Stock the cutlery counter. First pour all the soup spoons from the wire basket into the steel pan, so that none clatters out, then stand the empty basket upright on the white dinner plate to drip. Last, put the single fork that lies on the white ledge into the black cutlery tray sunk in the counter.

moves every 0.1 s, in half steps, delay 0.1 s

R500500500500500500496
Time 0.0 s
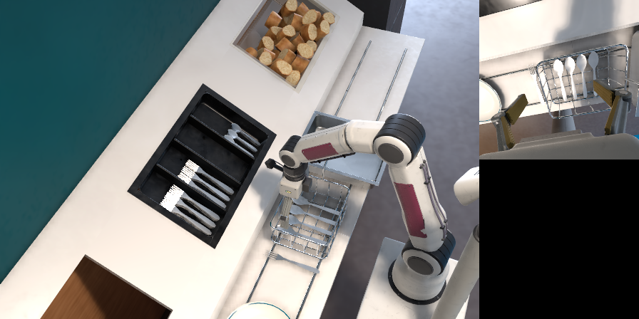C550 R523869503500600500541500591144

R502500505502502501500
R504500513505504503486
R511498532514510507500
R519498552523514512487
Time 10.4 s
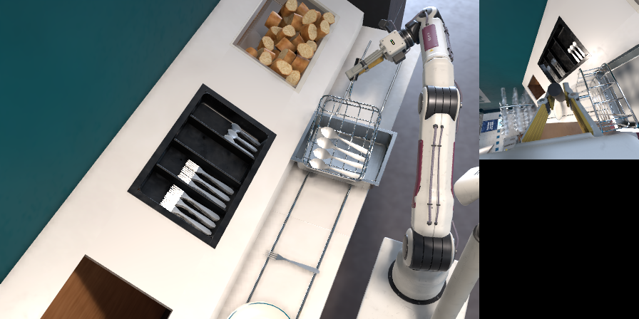C550 R573803586417549474528578557021

R499468506537490485500
R496476503538488486500
R493486496538486488500
R493496492539486488500
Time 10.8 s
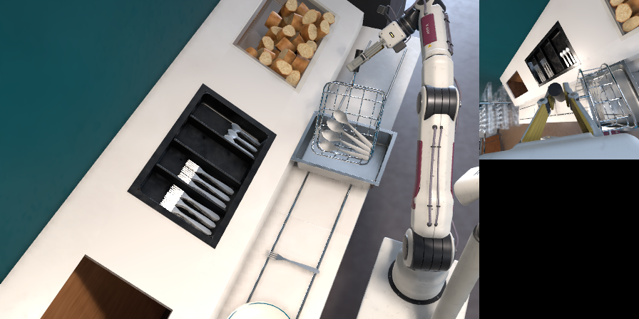C550 R573797588424563483531558575020

R493504483538484488500
R493512479540482487500
R494520477539482488500
R496524473538482490500
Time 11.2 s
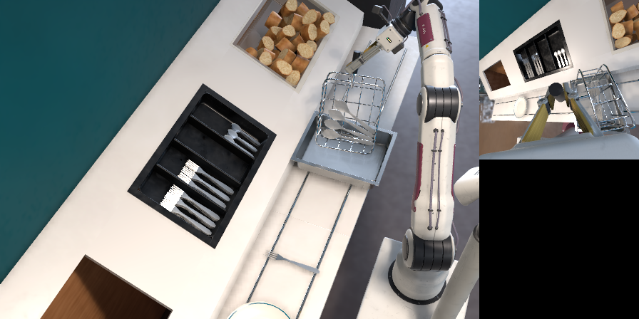C550 R572798586430571492527537589020

R499530470533482492500
R501532467531482491500
R504534466530484493500
R503534463530486495500
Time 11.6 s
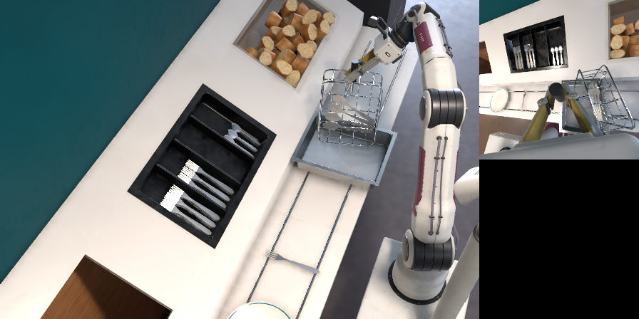C550 R571803581433574500518515597021

R503530459530488495500
R502528452527490496500
R499524444528494494500
R498524436529496496500
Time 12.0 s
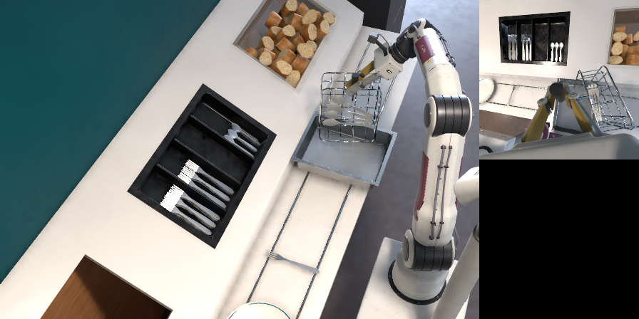C550 R571809574435575508511499599021

R498524432530498495500
R498524432530498497500
R498526432531498496500
R499530435530498497500
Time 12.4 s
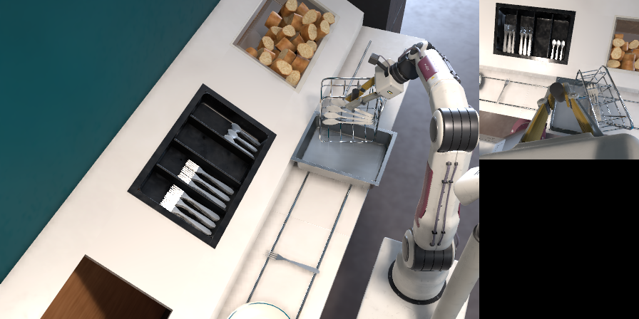C550 R571814563436574519509483598021

R500534433530498495500
R499538435529498496500
R499540435530496497500
R500542437532496498500
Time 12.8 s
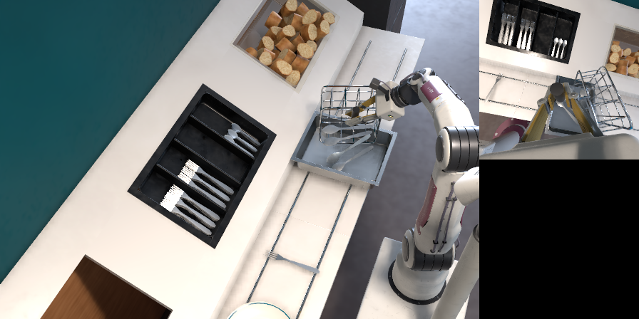C550 R570820551437572530508468594022

R504544439530498497500
R503544445529498496500
R502536456522498496500
R501524471517498497500
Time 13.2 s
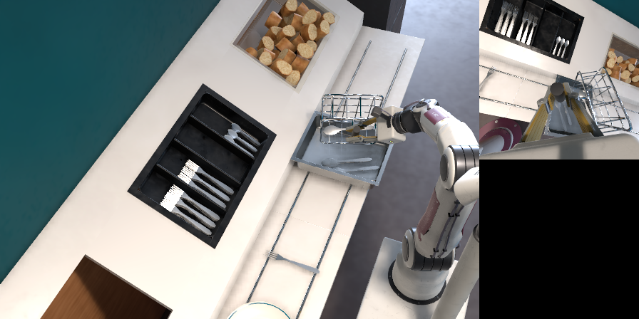C550 R570828541437566540507453588022

R501512485
hold
hold
R500496500508500497500
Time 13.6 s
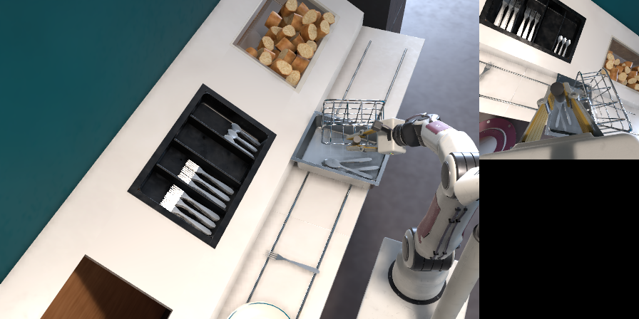C550 R570832537437564543506448585022

R500496500513500497500
R501496498513500496500
hold
hold
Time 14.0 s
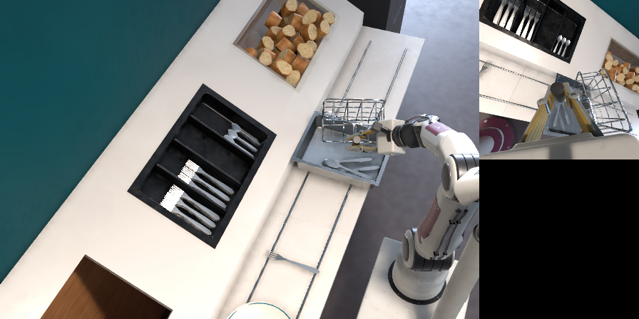C550 R570832537438564545505445584022

R500496500507500499500
hold
hold
hold
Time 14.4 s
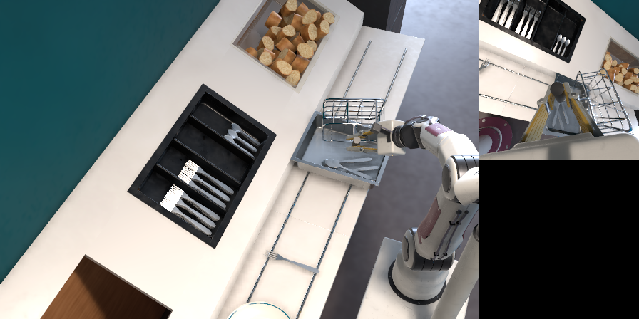C550 R570832537438564546504444583022

R500498500507500499500
hold
R499492497504498500500
R496484494500498500500
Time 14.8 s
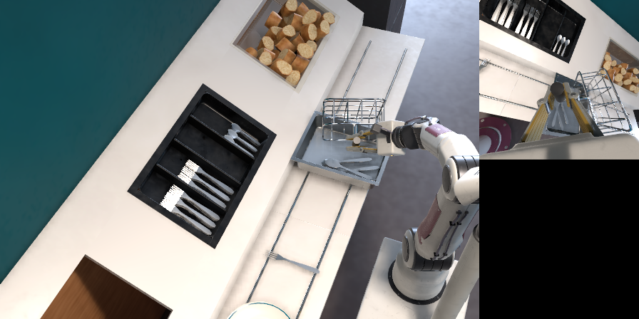C550 R570832537438563547504444583022

R490464484496496500500
R481442470488494501500
R472424457479490503500
R466414447471488504500
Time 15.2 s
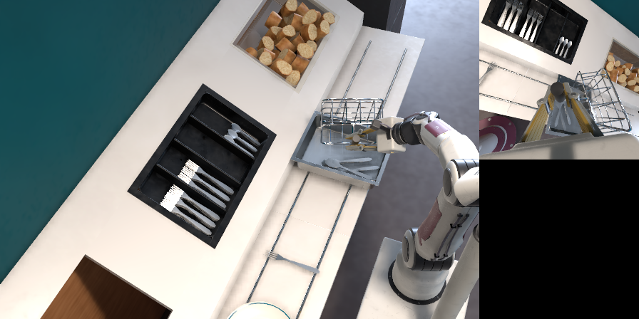C550 R569827534437566541503449586022

R463414441464486504500
R459420439462488505500
R455432442460488504500
R454442444460490504500
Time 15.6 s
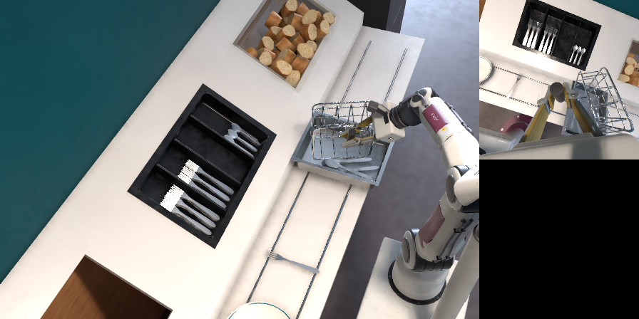C550 R562812524434572518497473596021

R454452445461490503500
R451460446461492503500
R450470448460494500500
R450480448458496499500
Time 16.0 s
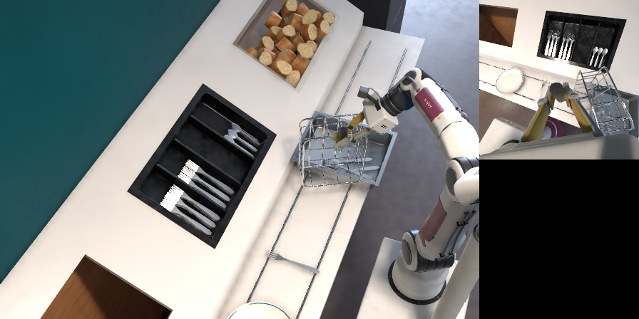C550 R555804515433574498493496600021

R450488448459498497500
R448496447459498497500
R447502449459500497500
R447510449457500496500
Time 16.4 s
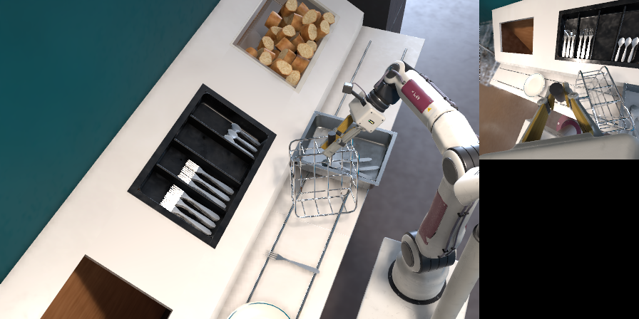C550 R546802506434572477491524597021

R447516449456502498500
R446522448457502496500
R444530447457502496500
R444536447457502496500
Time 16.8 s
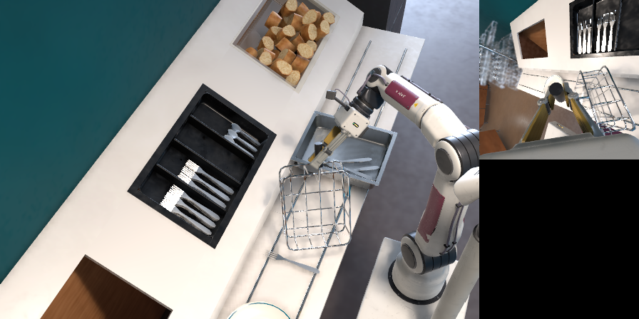C550 R536805497436564458492549587020

R444544447455504495500
R441548448454504497500
R439556447454506497500
R440562445454506497500
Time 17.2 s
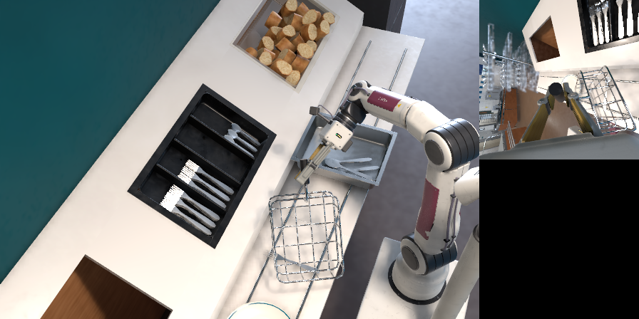C550 R526812488436552443495571571020

R441568444453506496500
R439574443453508496500
R437582442454508497500
R436588441454508497500
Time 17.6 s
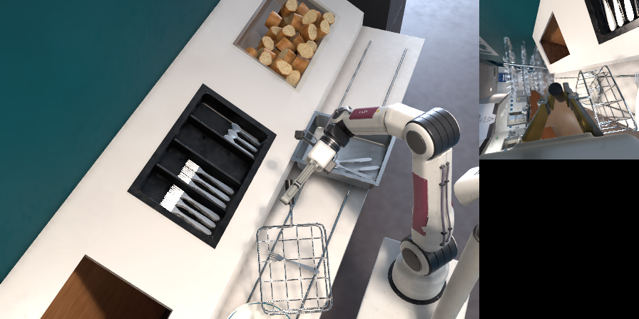C550 R515823478435536433497587549020

R437596442454508497500
R437600442454508497500
R443600444458508499500
R447600449462508499500
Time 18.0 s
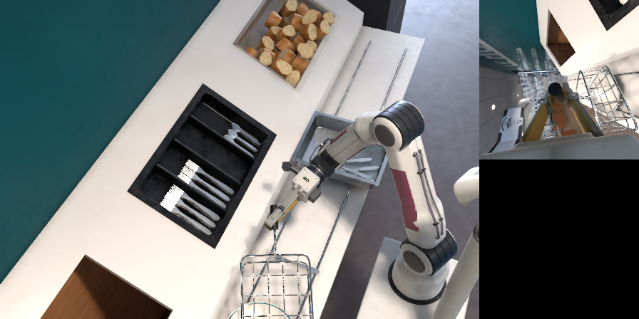C550 R504839468431518429499597525021

R456592458470506498500
R467580468477504497500
R481562479483502498500
R492548489
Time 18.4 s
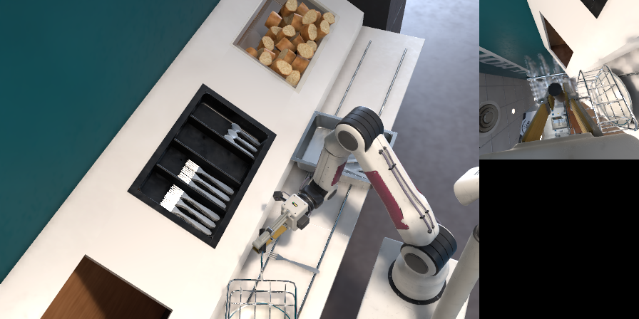C550 R495855460428505430500600507021

R497532496
R500522500494500499500
R500512500496500500500
hold
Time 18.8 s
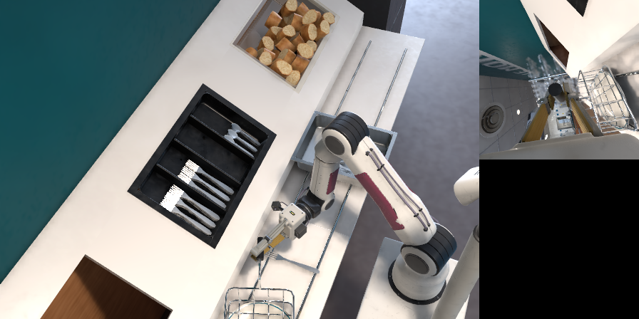C550 R494862459428502431500600502021

R500502500
hold
hold
R500502500497500501529
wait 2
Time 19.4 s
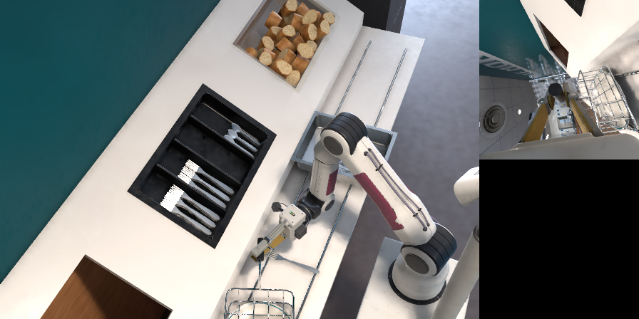C550 R494863459428501431500600501020

hold
hold
hold
hold
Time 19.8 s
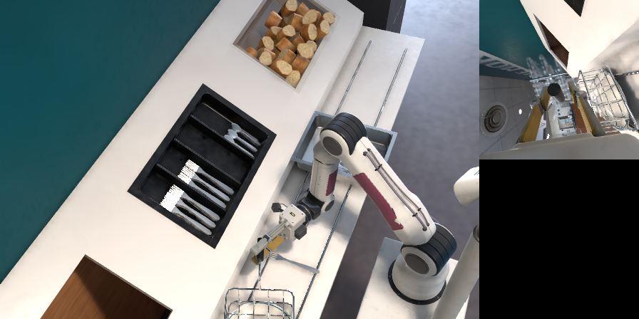C550 R494863459428500431500600500049

hold
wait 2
R514500503
R530500506
R556498513
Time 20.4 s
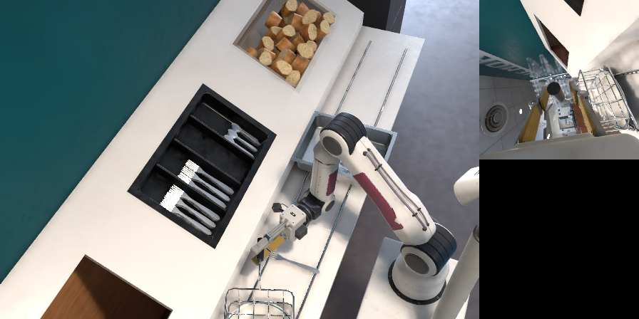C550 R495863459428500431500600500050

R573500519503500499500
R575512524512500495500
R562528524522500491500
R538542522533500488500
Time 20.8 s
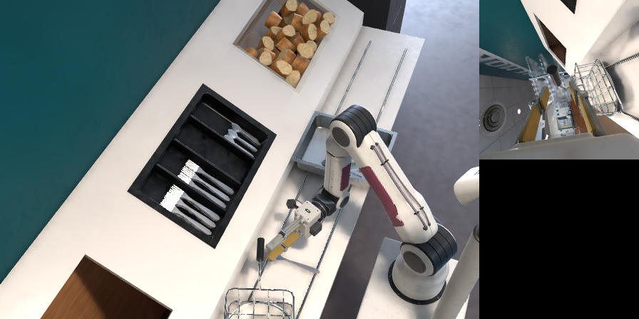C550 R507864462428503431501600504050

R522550518538500486500
R507552517544500484500
R499554515544500484500
R491552513544502484500
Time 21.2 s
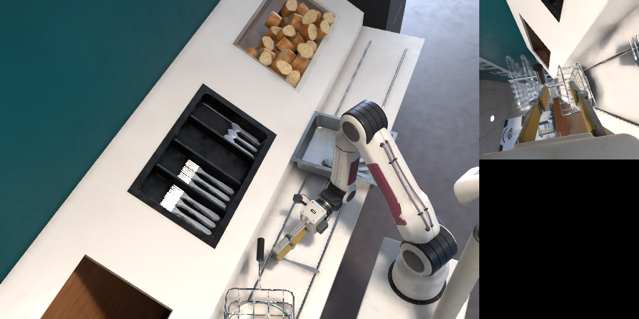C550 R511873466428525435509596526050

R487552513542504483500
R485548513542504483500
R482546513544504484500
R481542515544504484500
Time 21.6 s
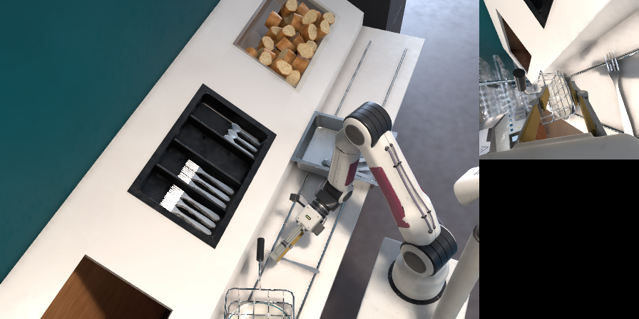C550 R509881468431547445519585549050

R480540517544506484500
R482538518542506483500
R483534516542506483487
R487530518542506483500
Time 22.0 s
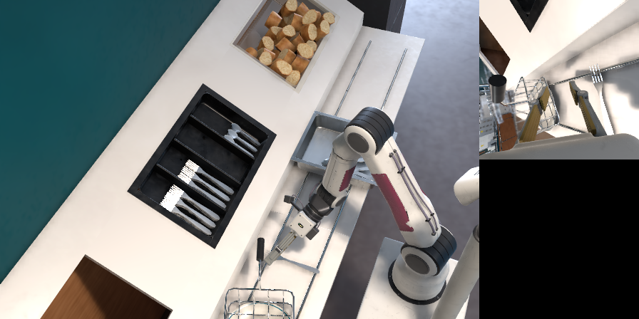C550 R505889471436567463529566570050

R489526517542506483500
R496524518541508480500
R501520516540508478500
R510516516539506475500
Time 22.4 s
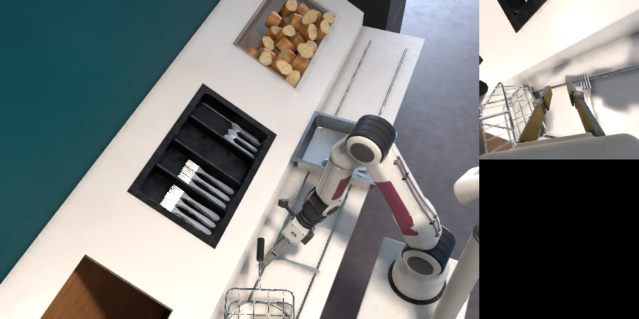C550 R503893474442579481537546581037

R517514515536506473500
R524510514531504473500
R528508512527504473500
R532506507523502471500
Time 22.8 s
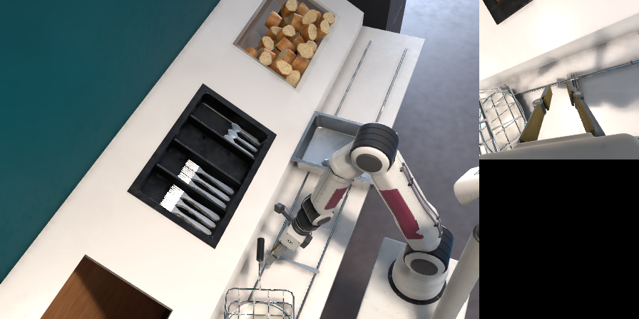C550 R507896477455589500545522587037

R541504503517502466500
R548502502514500462500
R547500501508498466500
R540498500502496470500
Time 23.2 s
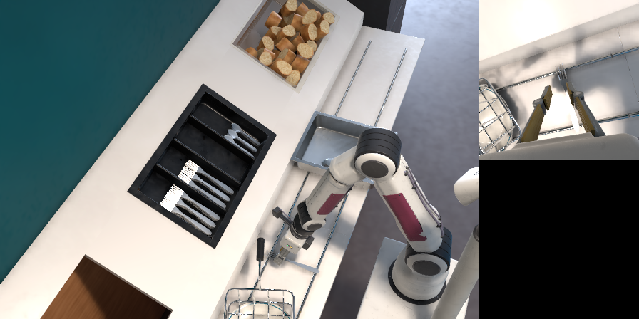C550 R514896477473596510547504588037

R538498496496496471500
R538496496491494469500
R538492499487492469500
R532492503486492475500
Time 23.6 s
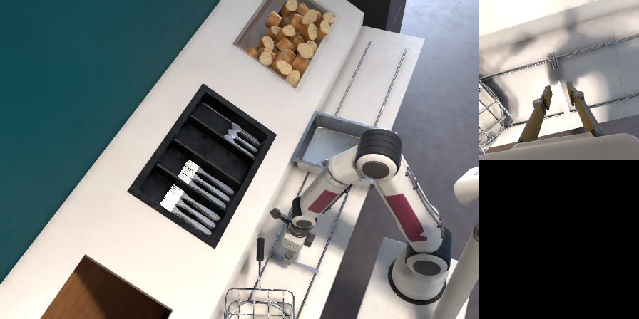C550 R521896477490599507545498589037

R521492504488494483500
R510496503491496491500
hold
R502500501498500499500
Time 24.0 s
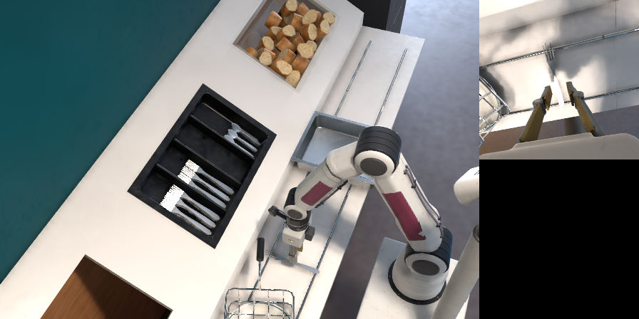C550 R524895477500600500541500591037

hold
hold
R497510496
R496520491
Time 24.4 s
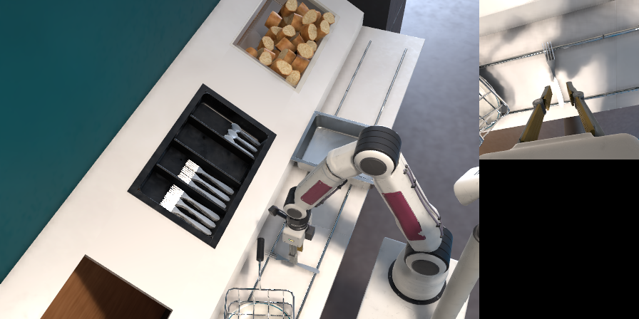C550 R524895477500600500542500591037

R496536489
R496544491
R498546495
R499540497
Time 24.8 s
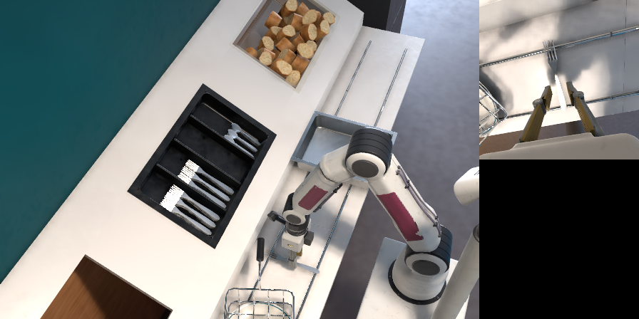C550 R523902476500600500542500591037

R500528500
R500516500
hold
hold
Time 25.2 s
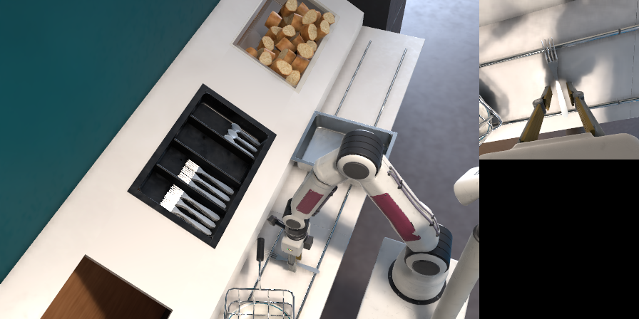C550 R523906476500600500542500591037

hold
R500500500500500500463
hold
hold
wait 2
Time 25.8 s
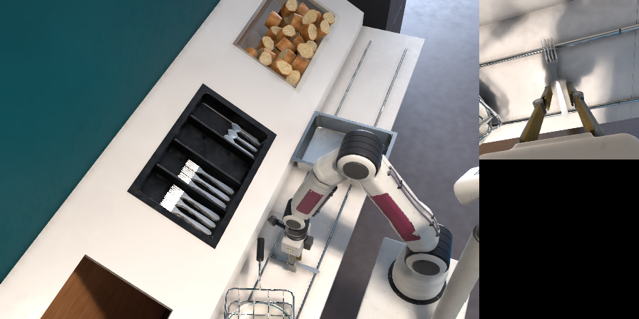C550 R523906476500600500542500591029

hold
hold
hold
R500490500
R500476500
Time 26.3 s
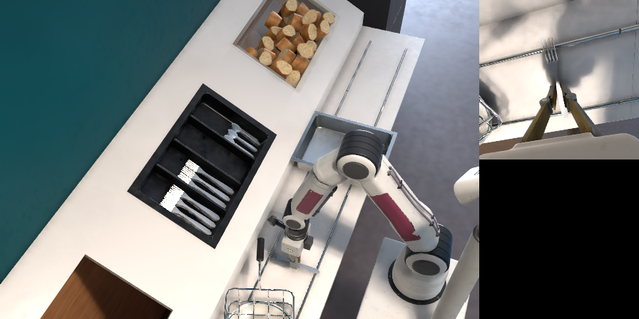C550 R523906476500600500542500591013

R502452505
R504436509
R505434512
R505446512
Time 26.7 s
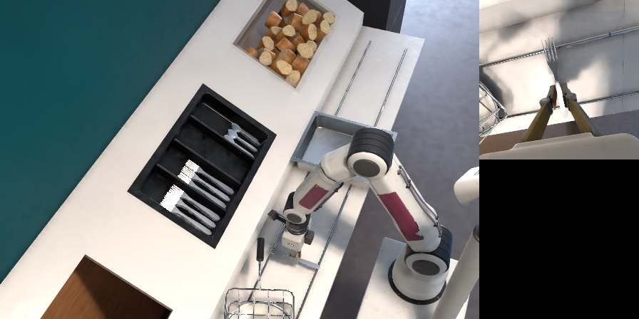C550 R524897477500600500542500591013

R503468508
hold
hold
hold
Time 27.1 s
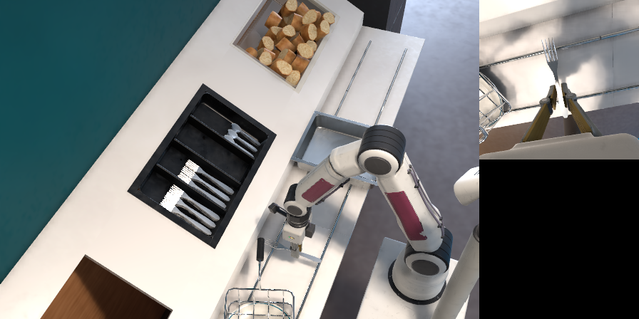C550 R524892478500600500542500591013

R494490508501500503500
R482478518504500506500
R461458538504500513500
R440444553507500517500
R419438567509500522500
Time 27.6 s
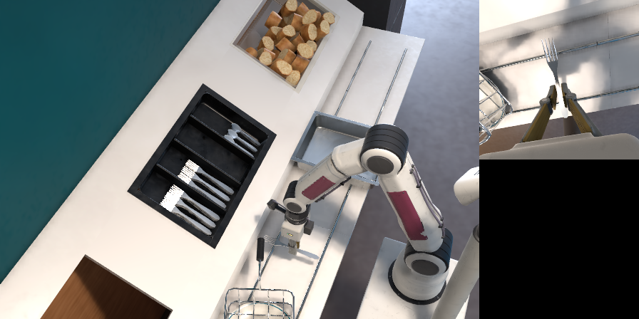C550 R522889480497600501542500591013

R407440574511500523500
R402446579512498521500
R400448579510500521500
R400450579510500521500
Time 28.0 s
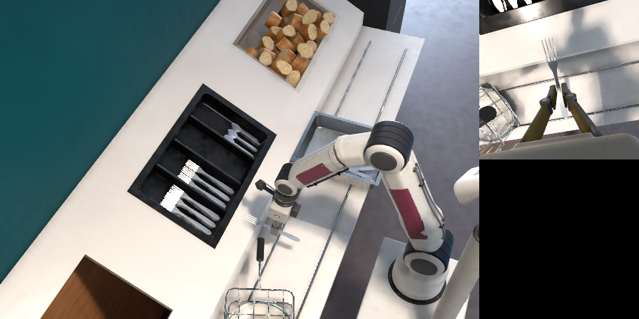C550 R507878493484599506541501591013

R397452580510500521500
R399454581512500521500
R398454583512500521500
R401454582511500523500
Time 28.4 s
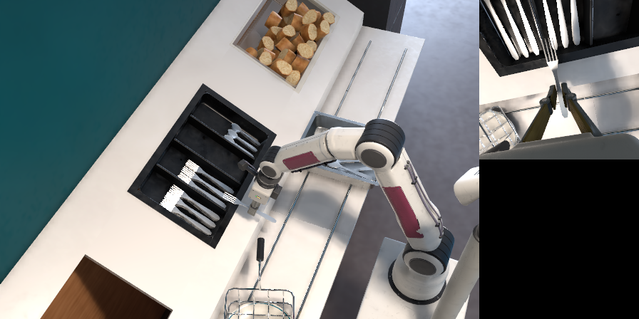C550 R489870507473596512541500591013

R398454583509500522500
R399456581509500522500
R402464576510500521500
R417492563510500516500
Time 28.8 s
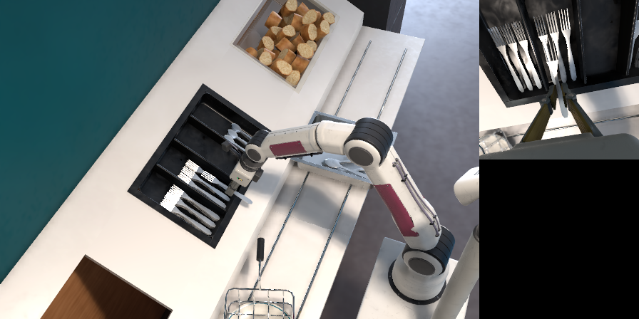C550 R472862521462591516541501591013

R433526545
R451546527504500506500
R465550516
R475542510
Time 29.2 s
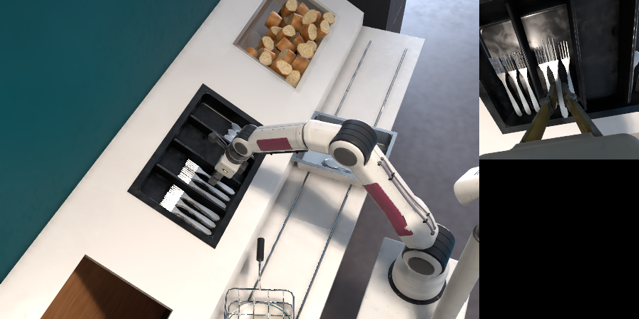C550 R459864531456588520541500591013

R483536507
R487526504
R492516503
R495508502
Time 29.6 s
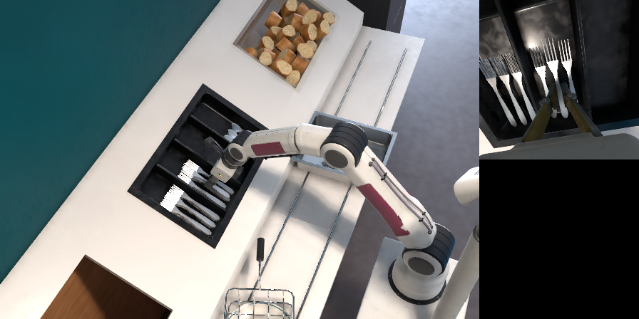C550 R455870532455587520541500591013

hold
hold
R500502500500500500510
R500502500500500500509
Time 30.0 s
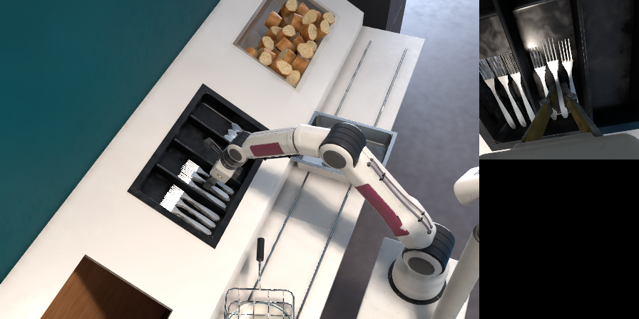C550 R455871532455587520541500591013

hold
hold
R500502500
hold
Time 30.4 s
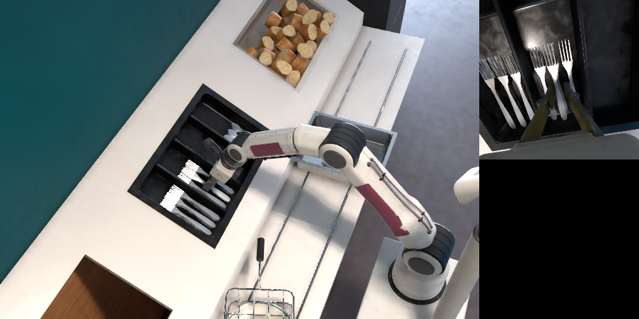C550 R455871532455587520541500591022

R502498501
R506488496
R514474494500500500515
R527446487
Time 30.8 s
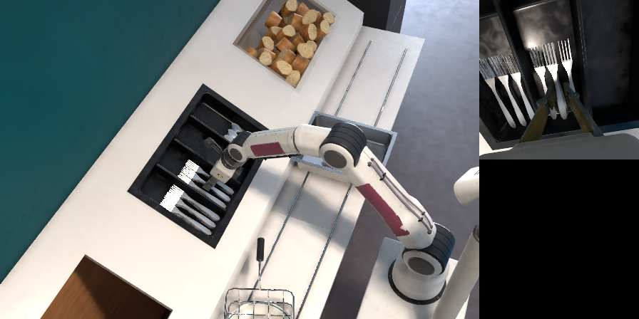C550 R455870532455587520541500591022

R540422482500500500540
R551402479500500500540
R554396478500500500540
R551402479498500499540
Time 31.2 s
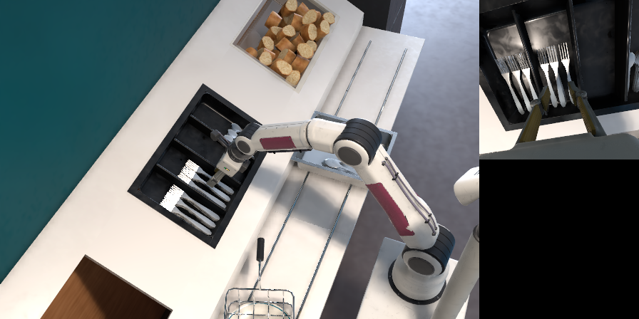C550 R462857529454587520541500591059

R546414480499500497526
R534436486
R522458491
R512480495
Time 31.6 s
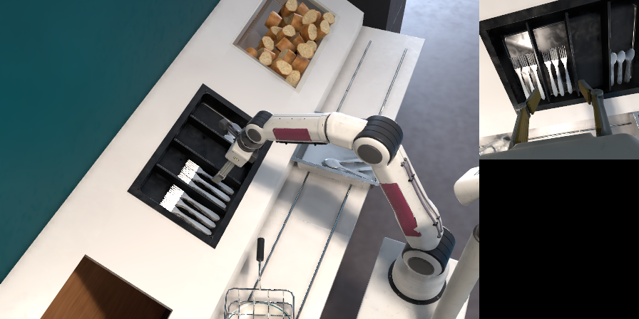C550 R470842526455587520541500591091

hold
R500498500
hold
hold
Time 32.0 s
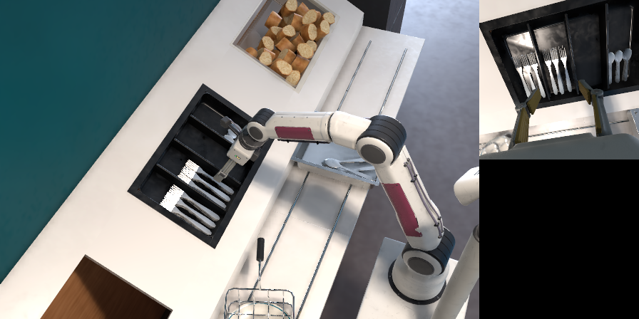C550 R471841525455587520541500591091

R500500500
hold
hold
hold
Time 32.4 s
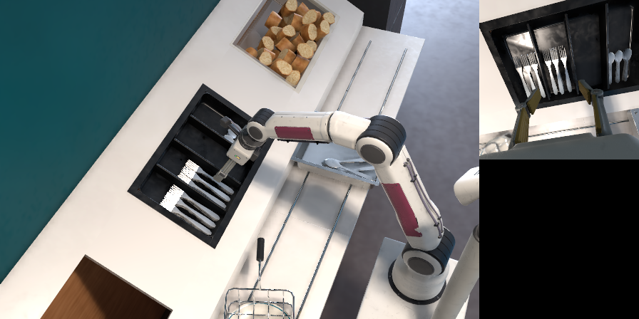C550 R471841525455587520541500591091

hold
hold
hold
